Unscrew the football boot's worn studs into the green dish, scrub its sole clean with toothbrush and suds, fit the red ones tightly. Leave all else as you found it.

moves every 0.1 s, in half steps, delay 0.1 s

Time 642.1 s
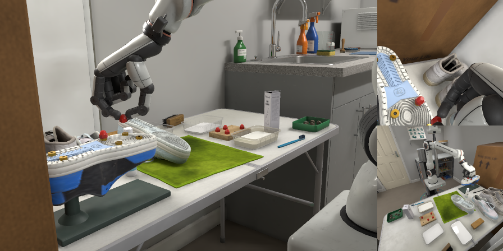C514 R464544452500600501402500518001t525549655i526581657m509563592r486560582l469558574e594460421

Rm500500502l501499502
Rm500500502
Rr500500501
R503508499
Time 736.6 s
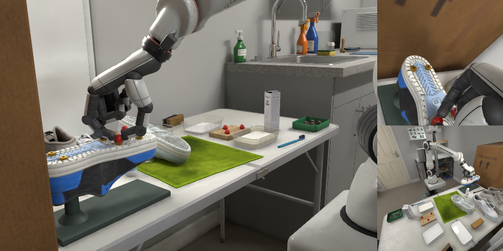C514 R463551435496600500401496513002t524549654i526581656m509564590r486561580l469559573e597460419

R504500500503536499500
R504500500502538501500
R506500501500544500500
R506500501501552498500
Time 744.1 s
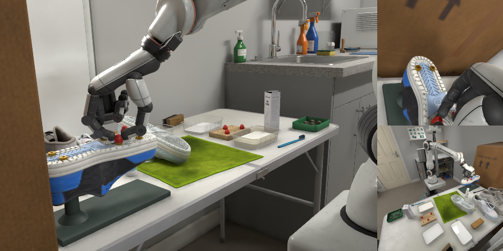C514 R463551435497600500400497499001t526550655i526582657m509562597r486559586l470557578e595460420

R504500498502536501500
R503502499500536500500t500515493i502485492r499500499
R503502499501540498500
R503502499503542499500t501516492i502484491m500500499r500500499l501500499
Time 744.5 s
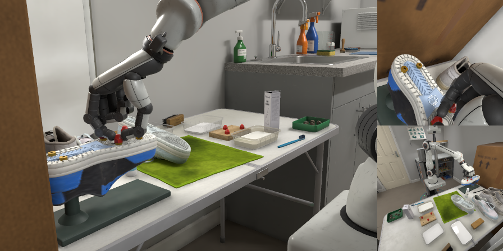C514 R463551435496600501404496527001t525550655i526582657m509563596r486559585l469557578e598460419

R503502499503544499500
R504502500500546500500t503517492i503482490m500500499r500501499l501500499
R503500502500548500500
R503500502503546499500t504518491i504481489m500500499r500501499l500500499
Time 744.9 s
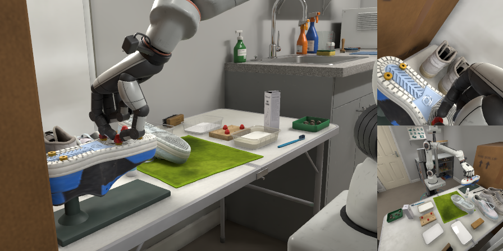C514 R464551435496600502418496557001t523550655i525582658m509563595r486559584l470557577e596460419

R503500502503542499500
R502502501501534498500t504520490i502480488m500500499r500500499
R498502499501520498500
Rt504521489i499480487m500500499r499500499l501501499
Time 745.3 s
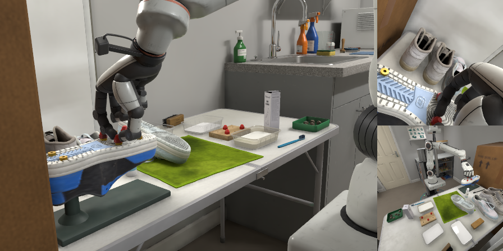C514 R464551434497600504437495578001t521550655i527582658m509563594r486559583l469557576e590461418

Rt508522488
hold
Rt506515493i502485492
Rt501504498i500496498
Rt500499500i500501500l500499500
Rt500498500i500502500
Rt500498500i500503500
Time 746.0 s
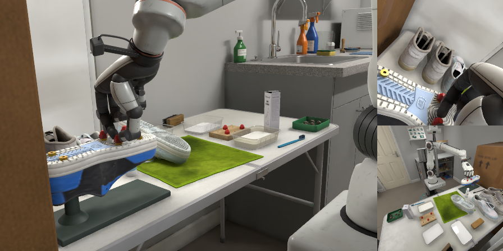C514 R464551435498600504437496578002t521549655i526582657m509563593r485559583l469558575e589461418

Rt500497500i500503500l501500500
Rt501496500i499506500m500500503r500499503l501500502
Rt502498500i499504500m500499507r501497505l500500504
Rt503499500i499503500m500500508r501497505l500500504
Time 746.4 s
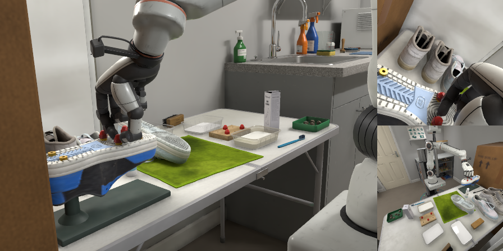C514 R464552435498600504438496578007t521546655i526586657m509563594r485559584l469557576e589461418

R502498501m500500507r500498504l500500504
R502496501500494500500i499501499m500500505r500500503
R502492501500472500500t501501500r500500503l501500502
R501492503498454499500m500500502r500500503l501500502
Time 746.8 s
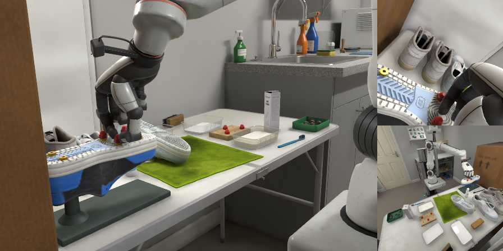C514 R464551435498600504436496577009t524545655i525589657m509562603r486556590l469557581e590461418

R501498503497446501500i500499500
R500504500497448501500r500501502l500499501
R502504501499456502500l500499501
R501502503499470502500
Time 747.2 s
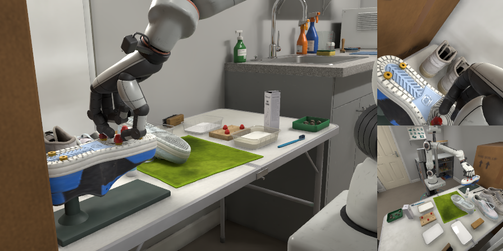C514 R464551435498600503413497549008t524545655i525588656m509562605r486556593l469557583e596460419

R501500503499484502500l501499501
R502498501
hold
hold
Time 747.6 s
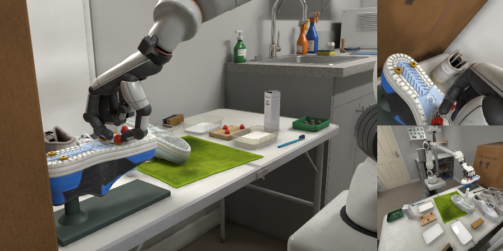C514 R463552435497600502407496536008t524546655i525588656m509562605r486557594l470556584e597460419

R502500501500504500500t500504500i500496500
R502498501500506500500i500495500
Rt500504500i501495500
R502498501500502500500t500503500i501495500
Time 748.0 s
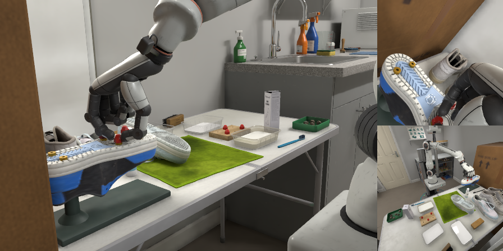C514 R464552435497600502408496538003t524549655i525585657m509562605r486557594l470556584e597460419

Rt500498499i501495500
Rt500498499i500495500
Rt500504498i500497498
R503500499m500500498r500500498l500500499
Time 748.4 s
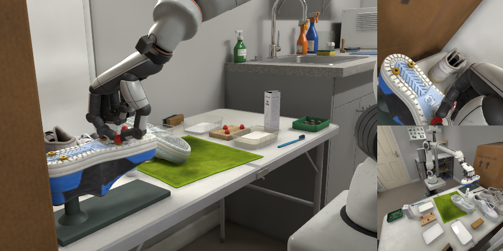C514 R463551435497600502408496539002t524548654i526580657m509562605r486557594l470556584e597460419

Rt501505499i501496498m500500497r500501497l500500498
R502500501499502502500t501505499i501495498m500500497l500501497
R503500499500512500500t501505498i501494497m500500497r500501497
R503500499500526500500t501506498i501494497
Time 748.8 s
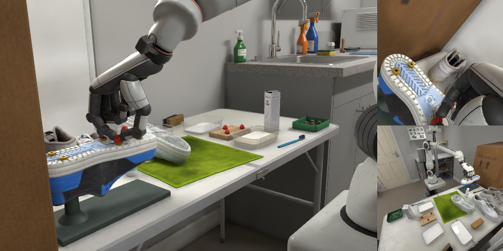C514 R464551435497600502409496540001t524549654i526581657m509562602r486558591l470556582e597460419

R503500499500534500500
R504500500502536501500t502507497i501492496m500500498r499500499l501500499
R503500499502536501500
R503500499500532500500t503509496i502491495r500500498l500500498
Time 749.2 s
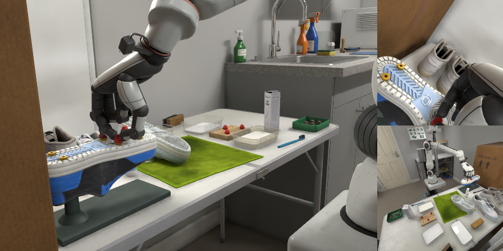C514 R464551435497600503419496559001t523549655i526582657m509562600r486558589l470557581e595460419

R502500501501520498500
Rt505511496i502490495m500500499
hold
Rt505512495i501489495
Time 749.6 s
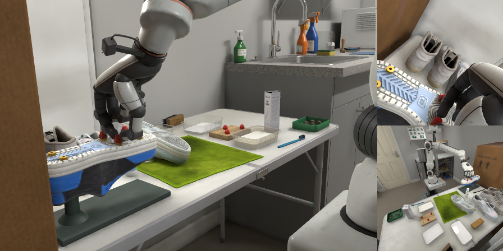C514 R464551435497600503429496570001t521549655i526581657m509562599r486558587l469557579e592460419

Rt504509496i501491496
Rt502503499i501497499
Rt500499500i501501500
Ri500502500
Rt500497500i500503500
Rt500497500i500503500
Rt500496500i499506500m500500502r500500501l500500501
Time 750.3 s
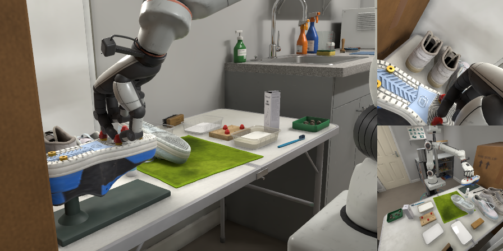C514 R464552435497600504429496570004t521548655i526583657m510562598r486558587l469557579e592460419

Rt502499500m500500504r500500503l500500502
Ri498506500m499500505l500500502
Rr500500503l501500502
Rt501500500i498505501m500500503r500500503l501500502
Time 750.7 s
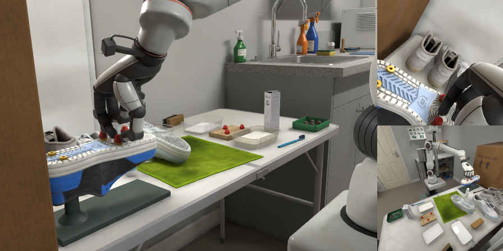C514 R464551435497600504429495570008t523545655i525587656m509562602r486558590l469557581e592460419

Ri499504501m500500502r500500503l501500502
R502498501r500499502l500499502
R502488501
R501478503498500499500i499502501m500500501
R501466503i500498500l501500501
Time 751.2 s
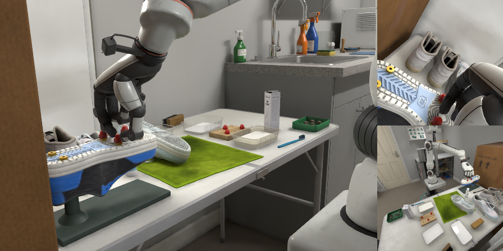C514 R464550435497600504429495570010t524545655i524591657m509562605r486557593l469555584e593460419

R502464501
R503476499i500497500
R502490501i500498500
hold
